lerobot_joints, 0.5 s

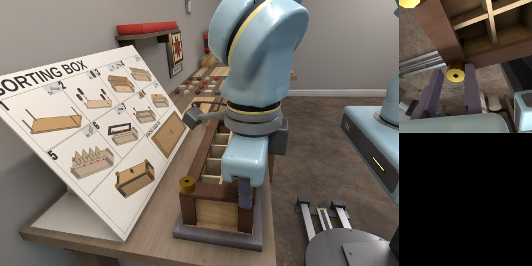R joints -19 41 30 107 -42 46 -119, 442 316 85, 0 1 -100, -12 -99 -1, 32. Torso joints 528. Base. Camera 443 574 297, 23 -86 -46, -97 -22 -7
{"j1.pos": -18.6, "j2.pos": 41.1, "j3.pos": 29.6, "j4.pos": 107.3, "j5.pos": -42.2, "j6.pos": 45.8, "j7.pos": -119.0, "grip.pos": 45, "t1.pos": 528.3, "forward.pos": 0.0, "left.pos": 0.0, "turn_left.pos": 0.0}

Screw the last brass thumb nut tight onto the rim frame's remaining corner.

{"j1.pos": -24.7, "j2.pos": 39.2, "j3.pos": 21.8, "j4.pos": 108.1, "j5.pos": -33.8, "j6.pos": 42.9, "j7.pos": -89.3, "grip.pos": 0, "t1.pos": 528.2, "forward.pos": 0.0, "left.pos": 0.0, "turn_left.pos": 0.0}
